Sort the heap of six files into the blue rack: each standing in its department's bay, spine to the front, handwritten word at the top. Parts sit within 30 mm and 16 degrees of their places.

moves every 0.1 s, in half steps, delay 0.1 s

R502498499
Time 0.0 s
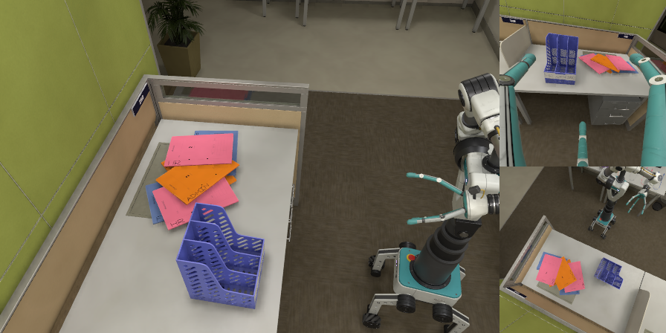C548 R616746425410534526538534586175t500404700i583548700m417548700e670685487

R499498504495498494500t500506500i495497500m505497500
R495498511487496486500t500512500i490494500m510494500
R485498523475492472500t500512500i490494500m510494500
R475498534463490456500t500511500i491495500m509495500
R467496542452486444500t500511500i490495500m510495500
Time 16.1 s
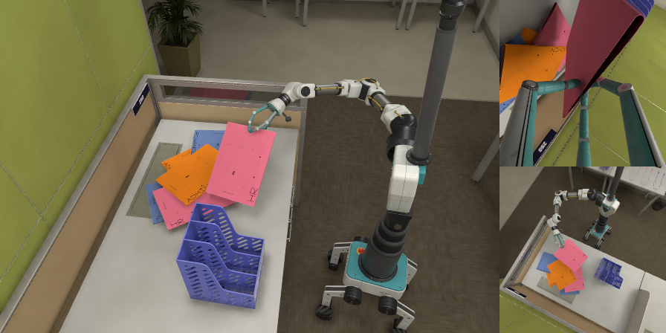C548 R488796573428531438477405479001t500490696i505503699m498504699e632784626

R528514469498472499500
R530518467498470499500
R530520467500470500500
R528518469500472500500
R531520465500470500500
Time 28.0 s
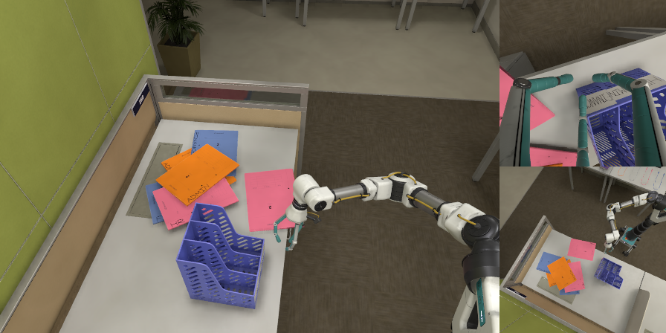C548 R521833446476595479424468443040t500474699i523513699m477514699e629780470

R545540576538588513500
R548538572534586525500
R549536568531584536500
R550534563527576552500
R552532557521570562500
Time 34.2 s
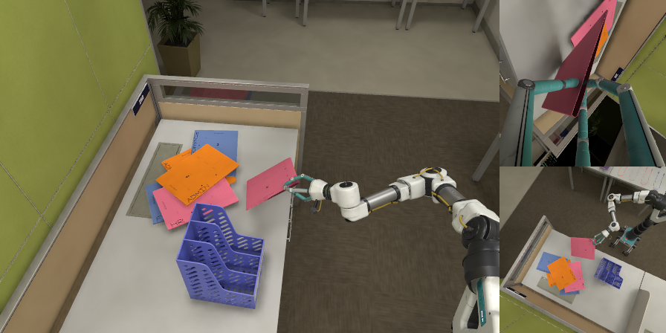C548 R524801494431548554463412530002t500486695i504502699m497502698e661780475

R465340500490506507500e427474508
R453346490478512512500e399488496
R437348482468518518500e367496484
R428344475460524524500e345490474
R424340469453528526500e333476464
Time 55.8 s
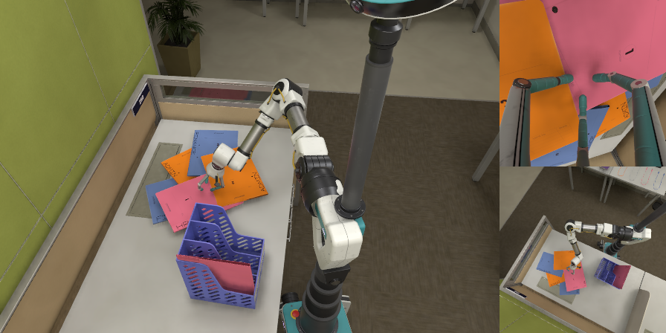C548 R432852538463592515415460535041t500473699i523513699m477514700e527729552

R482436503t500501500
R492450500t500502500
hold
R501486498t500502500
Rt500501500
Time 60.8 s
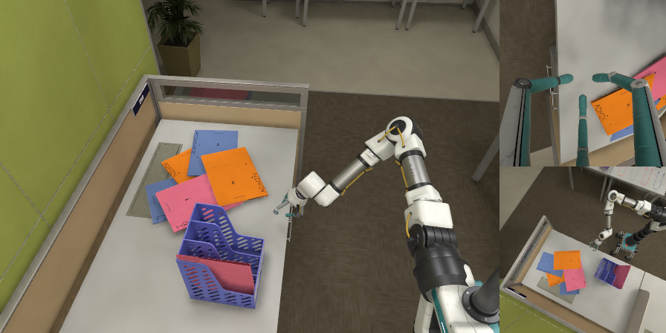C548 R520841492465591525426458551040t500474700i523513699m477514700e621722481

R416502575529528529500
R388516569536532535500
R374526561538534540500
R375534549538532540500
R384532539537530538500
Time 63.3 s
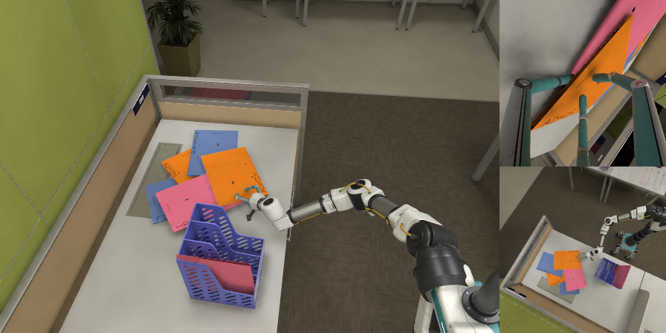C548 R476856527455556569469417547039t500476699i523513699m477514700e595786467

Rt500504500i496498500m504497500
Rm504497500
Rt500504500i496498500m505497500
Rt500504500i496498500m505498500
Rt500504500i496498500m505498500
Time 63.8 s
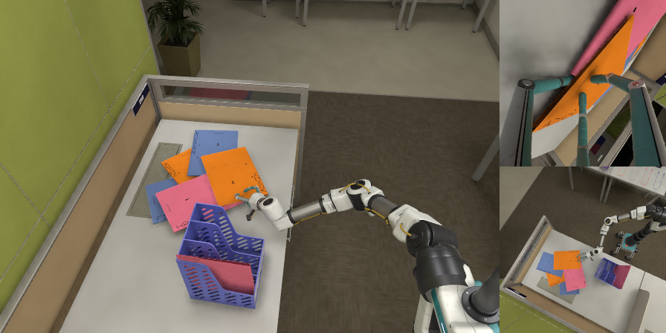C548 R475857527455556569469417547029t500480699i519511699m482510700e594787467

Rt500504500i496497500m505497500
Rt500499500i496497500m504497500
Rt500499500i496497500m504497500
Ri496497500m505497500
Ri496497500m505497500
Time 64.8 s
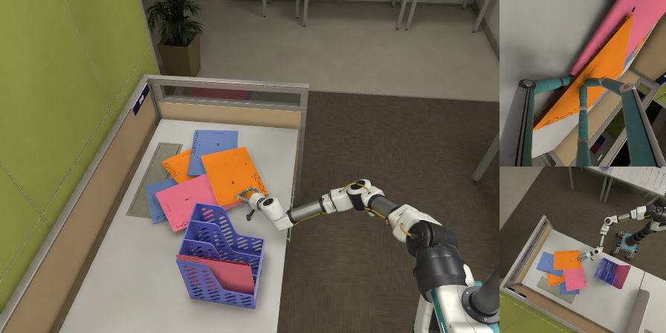C548 R475856527455556570470417547013t500479700i508506700m494505701e594787467

Rt500508497i492494496m509493495
R501494496500502500500t500519493i480487489m522486488
R501480496505502504500t500529489i468480481m533479480e498496501
R502464494510500507500t500531488i466479480m536477478e502492507
R503442497516500509500i468479481
R502422501518500511500t500527489
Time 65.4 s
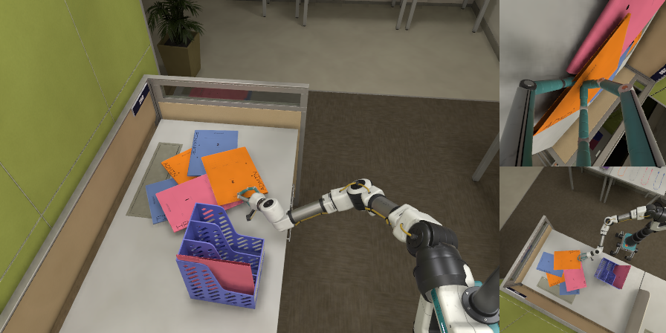C548 R475853527454551572472414543004t500484698i503504698m497504700e595786467

R496390505516500511500
R495360511514500508500
R492340514512500508500t500525490e511440532
R491330516512500508500t500524491e509434532
R489326516512500508500
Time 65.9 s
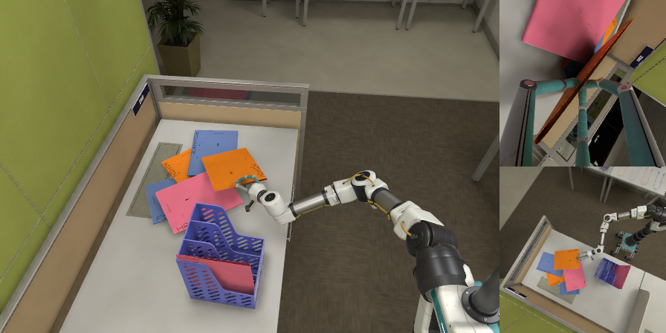C548 R474829529451540577478408534001t500487696i503502698m496501699e598779472

R492328514510500507500
R493342510509498505500
R495358503504496501500
R495368488491490495500t500520493
R498370472477484487500
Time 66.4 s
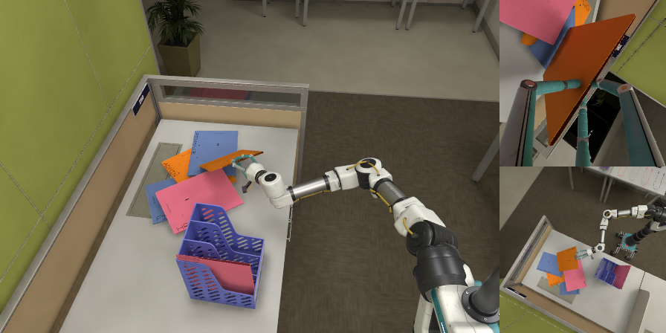C548 R472798532448535578481406529000t500489695i503503698m496502700e600767477

R499358452461476482500
R500346435452470480500e501418517
R502338423447468482500
R501336417445470488500
R503338411445478494500
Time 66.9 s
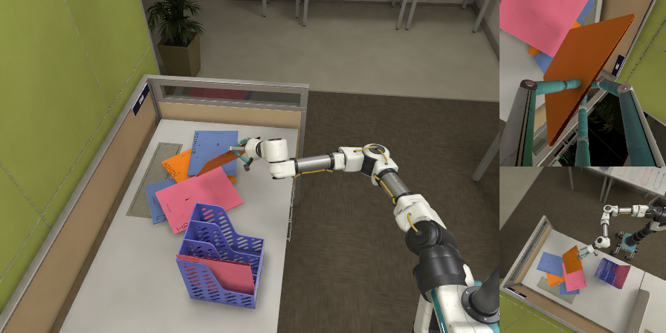C548 R471775523443557560466418546000t500489695i503503698m496502700e601753480

R505340412448488499500
R505342410451500502500
R510342409455512506500
R514342408456528508500e388458461
R518344411458540507500e388442455
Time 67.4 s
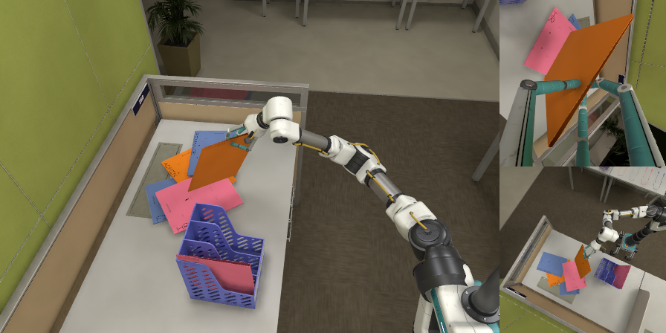C548 R471742503440574531464441572000t500489695i503503698m496502700e586748477

R519360420463548504500
R518378430468550501500e406426450
R518390439473550498500
R520400445474550497500e489372480
R522410454475550493500e522352490
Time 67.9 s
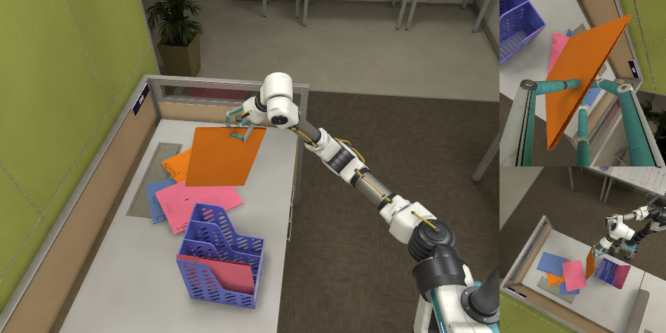C548 R474719489447580530488459590000t500489695i503503698m496502700e566735468

R524418461475552493500e533346487
R525420466473552492500e529348471
R525420466472554490500e523344450
R528418469470554487500e516344432
R528424475474548488500e509366426
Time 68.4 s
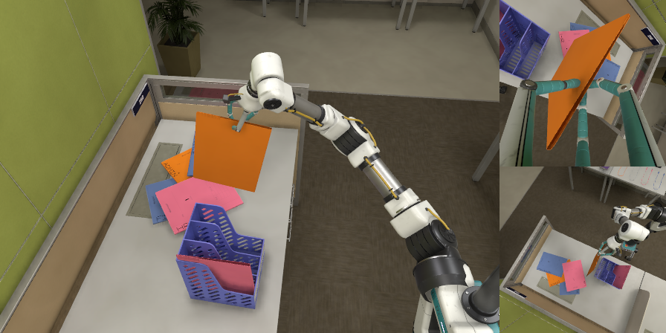C548 R478703480466589530522477595000t500489696i503503698m497502700e569705462

R526438483479538492500e503398434
R520460489e500440456
R512478495e498472479
hold
hold
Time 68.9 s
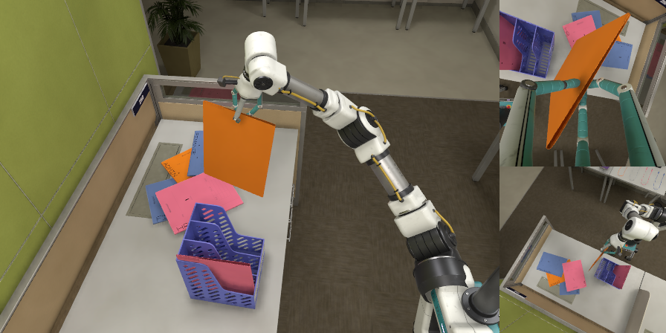C548 R483694477476594525540486591000t500489696i503503698m497502700e570686451

hold
hold
hold
hold
R504496493
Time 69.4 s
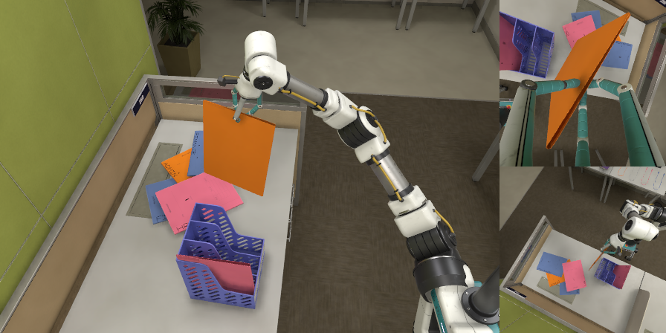C548 R483694478476594525540486591000t500489696i503503698m497502700e570685451

hold
hold
hold
R504498495500498500500
R502498494500488494500
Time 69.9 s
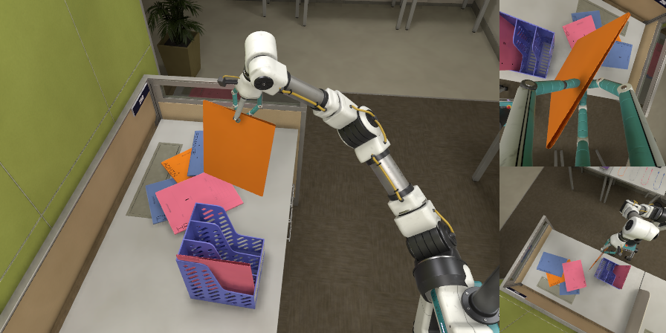C548 R483694477476594525540486591000t500489696i503503698m497502700e570685451

R501500490501478488500e489488480
R494500469501466484500e484478468
R490502443501462482500e485474464
R485500408502470486500e490470464
R479500379500480492500e499462460
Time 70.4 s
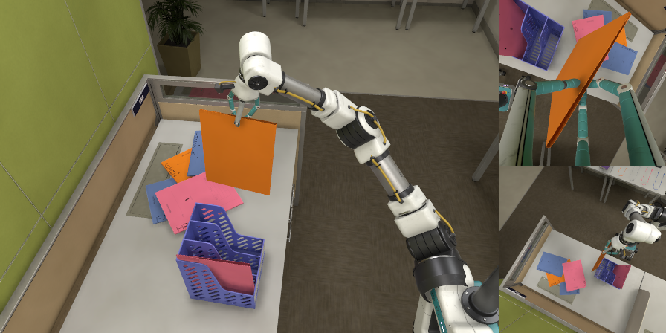C548 R482694472480596522522483596000t500489696i503503698m497502700e569682447

R476500360e500460458
R477500352e494466457
R478502348e484476456
R477506352e472488459
R478518369
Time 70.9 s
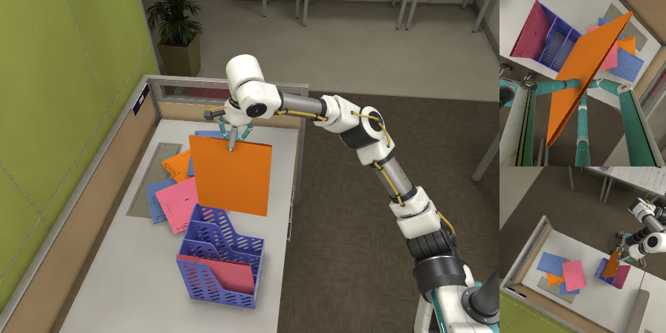C548 R476695445481596521516482597000t500489696i503503698m497502700e568675439

R483538395
R487574432499500502500
R490604464
R486626490499500504500
R481638501499500504500e503556561
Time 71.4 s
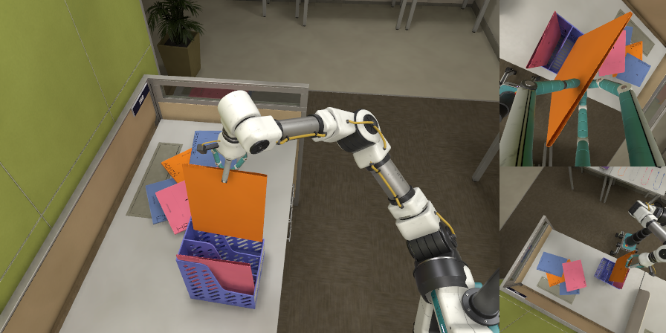C548 R472708428481596521516481597000t500489696i503503698m497502700e565677438

R476640505501500504500e501556554
R473640507501500504500e496558549
R476636505e495558544
R480632505499498504500e495556540
R489624503e498552537
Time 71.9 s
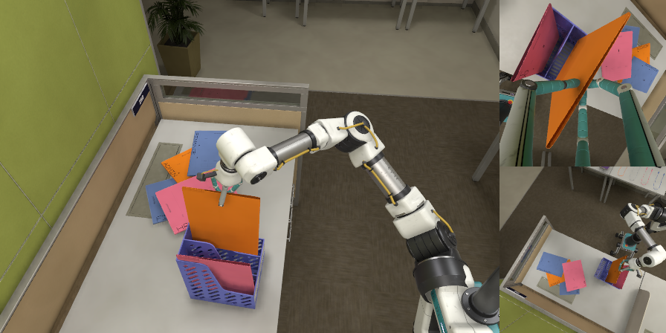C548 R467733430478595522516481597000t500489696i503503698m497502700e565688449

R496618499e497548532
R501612498500500500500
R501610498
R501610498499500496500
R501608498498500493500
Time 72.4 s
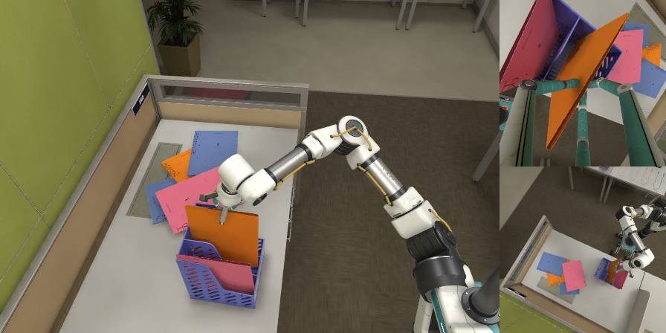C548 R465759431478595522516482597000t500489696i503503698m497502700e564697454

R501596498498500493500e483538508
R499582498497500495500e484530504
R499564498497500495500
R499550498499500496500
R499532498
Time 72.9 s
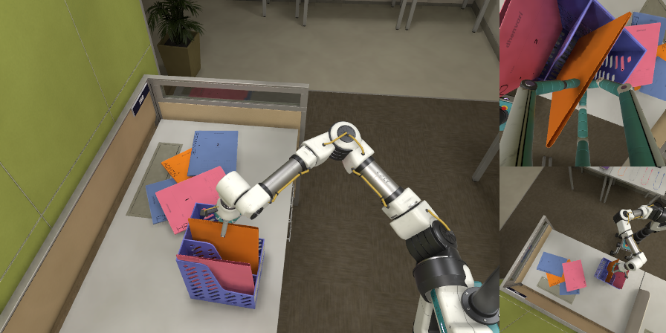C548 R465777431482596520515482597000t500489696i503503698m497502700e561703456

R499516496
R499508481505500497500
R499506468509500496500
R496508457514500496500
R495508453514500496500
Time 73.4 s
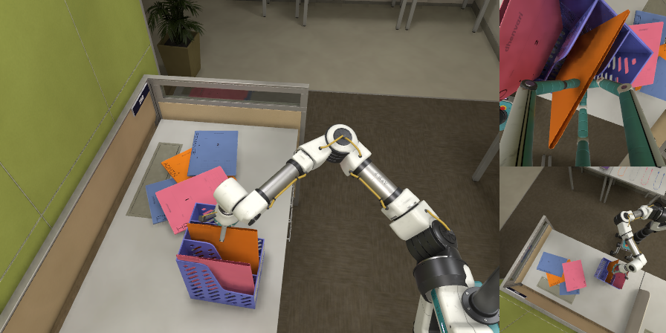C548 R464780428484596523515479597000t500489696i504503698m497502700e558704454

R498506464511500497500
hold
hold
hold
R504506499
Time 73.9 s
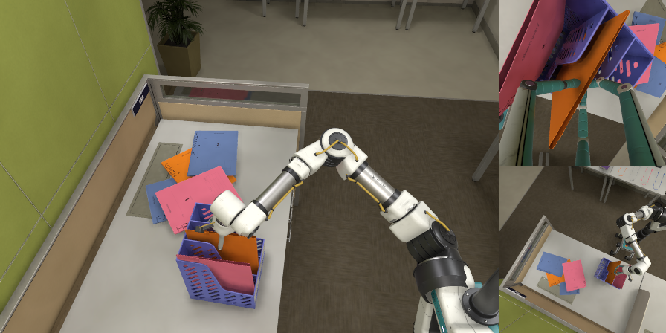C548 R463780424485595528515474595000t500489696i504503698m497502700e554703449

hold
R502498499500500500500
hold
hold
R502498499
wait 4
Rt500520493i469482482m533480479
Rt500510497i485491493m517490492
Rt500499500i500500501m500500501
Ri501500500m499500500
Rt500498500i501500499m499500499
Rt500498500i501500499m499500499
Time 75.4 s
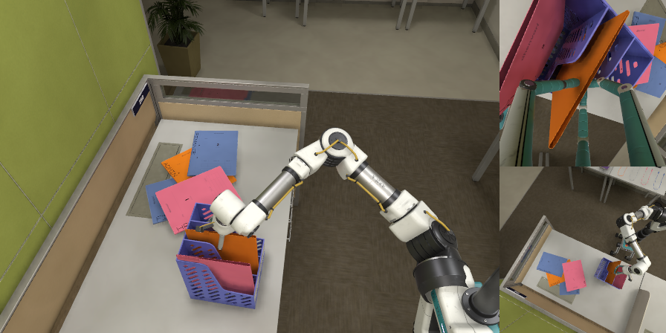C548 R463780424485595528515474595004t500487696i505504700m495504701e554703449

Rt500497500i502501499m498501499
Rt500487502i512506500m489506499
Rt500483503i516508501m483509500
Rt500487503m485508500
hold
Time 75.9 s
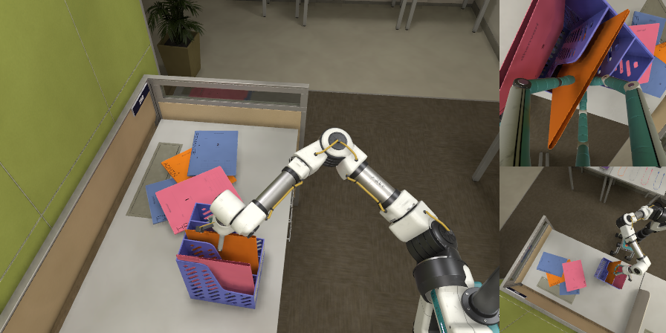C548 R463780424485595528515474595028t500474698i516509699m485509700e554703449

Rt500501500i502502500
Rt500503500i501501500
Rt500504500
Rt500504501
Rt500502500
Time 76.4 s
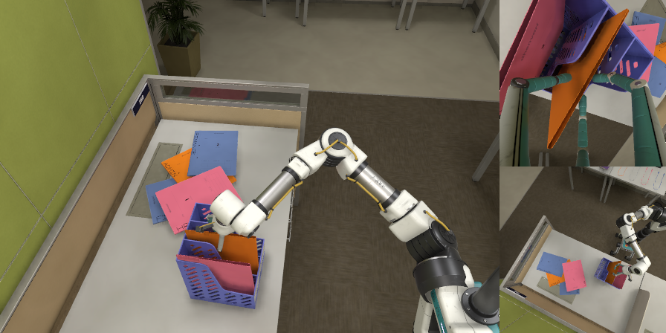C548 R463780424485595528515474595041t500471699i522513700m477513700e554703449

Rt500501500
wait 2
R503498497
R504502499
R504504499501500498500
R504504501
R506490500
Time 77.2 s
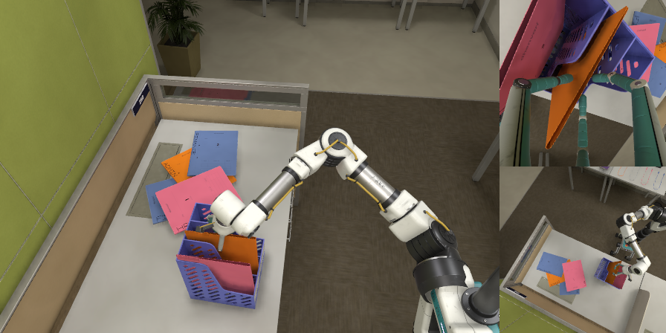C548 R463781424485595528515474595040t500474699i522513700m477513700e554703449

R507472496
R513454491
R514444489
R524438490
R536436492
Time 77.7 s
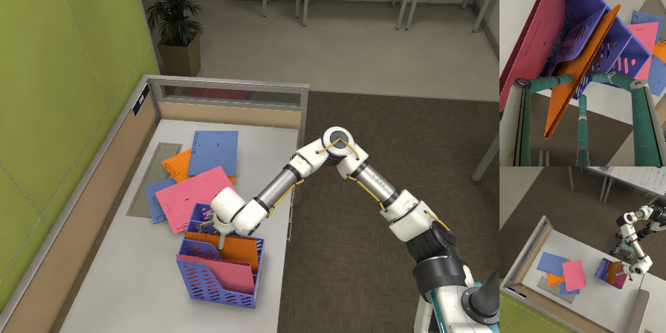C548 R464776423485595528515474595040t500474699i522513700m477513700e555701449

R548440491e533476516
R552446492e536478519
R543460496e529484515
R528476496
R513488498
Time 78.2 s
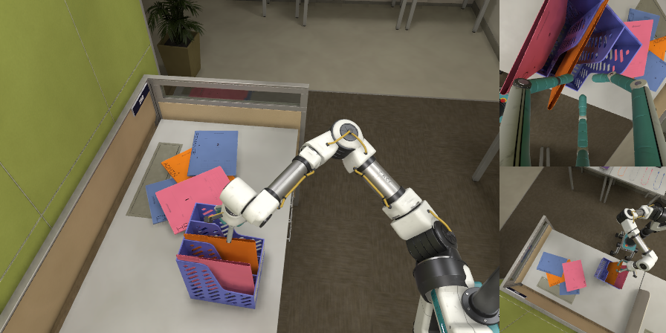C548 R472765422485595528515474595040t500474699i522513700m477513700e560697451

hold
hold
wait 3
R501496498
hold
hold
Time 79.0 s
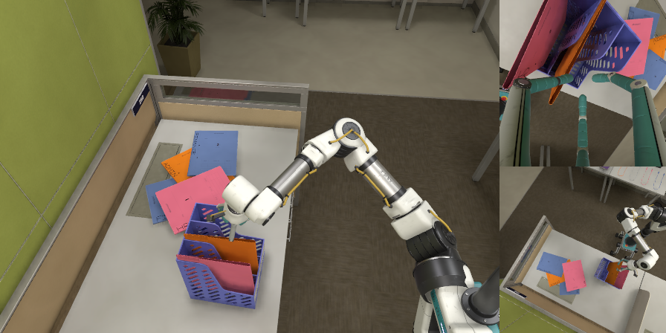C548 R473764422485595528515474595040t500474699i522513700m477513700e561696451

R502498499
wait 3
B502495499
B506486498
B511477496
B514468494
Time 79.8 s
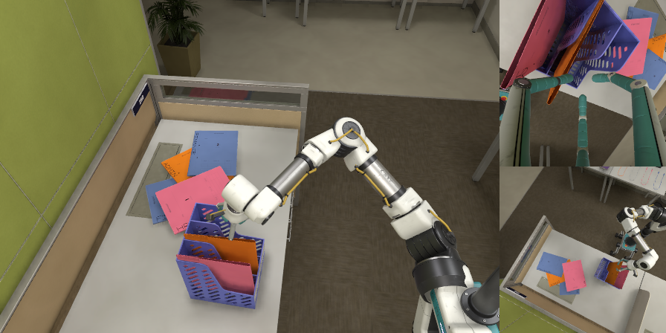C548 R473763424485595529515473595040t500474699i522513700m477513700e561696454

B517461493
B521454492
B524449491
B525444490
B527441489
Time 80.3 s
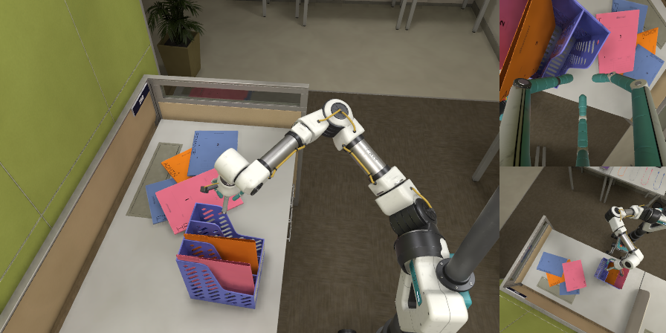C548 R466764452486595529518473595040t500474699i522513700m477513700e556696479

B528439489
B528438489
B528438488
B527439489
B526442490
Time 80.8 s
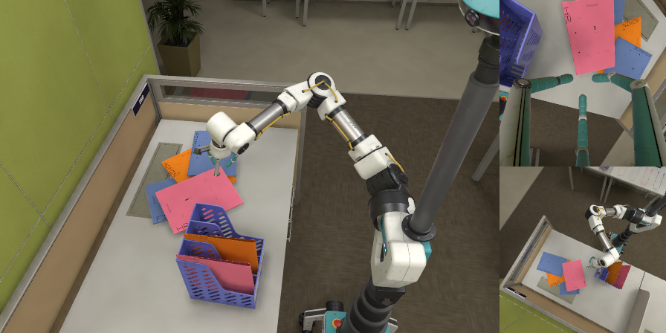C548 R459764493488595529522474594040t500474699i522513700m477513700e549696516

B524447490
B521453491
B518460493
B515467494
B512475495
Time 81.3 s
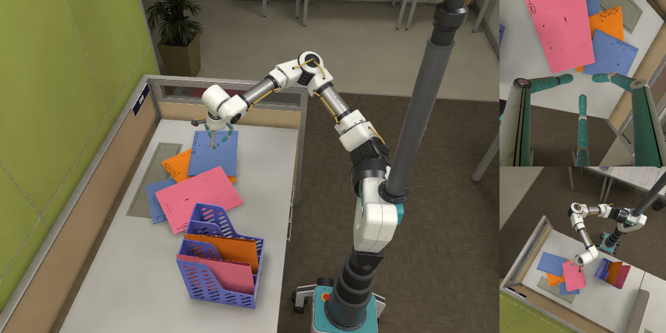C548 R454764527489595530525474593040t500474699i522513700m477513700e544696546

B508483497
hold
hold
hold
hold
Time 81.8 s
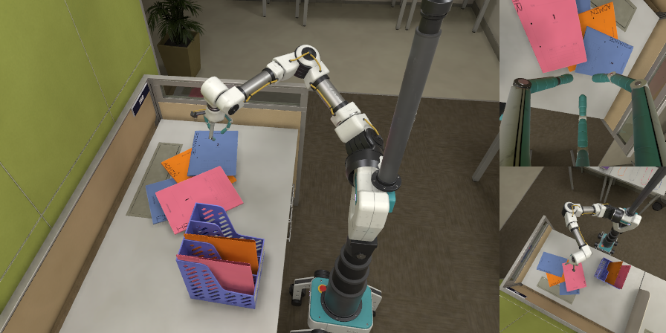C548 R452764537489595530526474593040t500474699i522513700m477513700e542695554

hold
hold
hold
hold
hold
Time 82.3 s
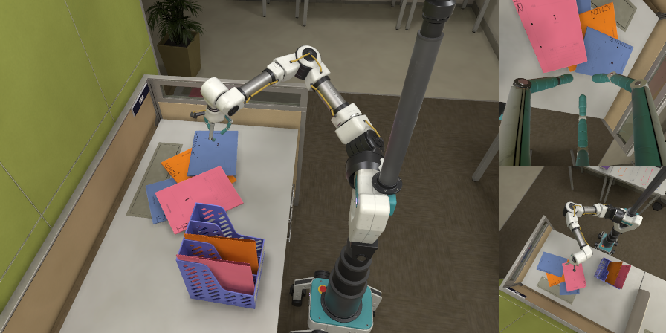C548 R452764536489595530526473593040t500474699i522513700m477513700e543696554

hold
R495508490498490499500
R487520486494478498500
R476538476490462497500
R469556470487446496500
